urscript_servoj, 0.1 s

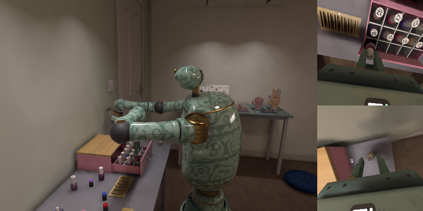R joints 83 33 -62 64 91 -98 -126, 694 -292 110, 32 1 -95, 2 -100 -1, 37. L joints 103 25 -92 117 124 -107 -53, 405 62 137, 0 1 -100, 1 -100 -1, 20. Torso joints 252. Base. Camera 97 1113 661, 17 -96 -23, -98 -18 1
servoj([1.4527, 0.5820, -1.0842, 1.1149, 1.5885, -1.7048, -2.1965]) # right
rq_move(170) # right
servoj([1.7980, 0.4443, -1.6134, 2.0505, 2.1719, -1.8656, -0.9285]) # left
rq_move(209) # left
set_torso([0.252])
set_base([0.000, 0.000, 0.0000])

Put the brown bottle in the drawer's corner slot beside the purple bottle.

servoj([1.4236, 0.5703, -1.0874, 1.1008, 1.5548, -1.6619, -2.2140]) # right
servoj([1.7451, 0.4395, -1.6309, 2.0492, 2.1032, -1.8474, -0.9313]) # left
rq_move(255) # left
set_base([0.000, 0.000, 0.0002])
